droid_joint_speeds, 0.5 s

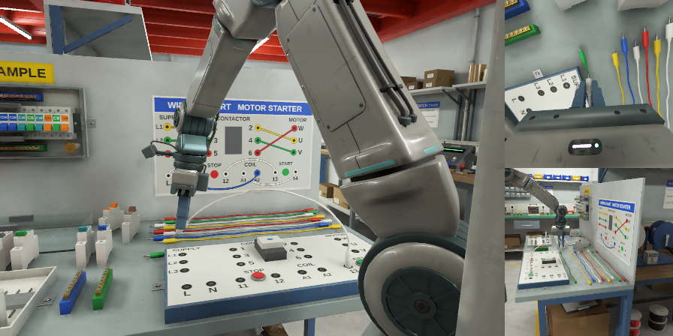R joints -30 22 -21 108 19 49 112, 526 134 76, 5 13 -99, 92 -39 -1, 10. Torso joints 472. Base. Camera -118 289 292, 88 -45 -14, -45 -89 2

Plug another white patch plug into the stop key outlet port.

[-0.57, 0.06, -0.23, 0.01, -0.87, 0.63, 0.72, 1.00, 0.000, 0.000, 0.000, 0.000]
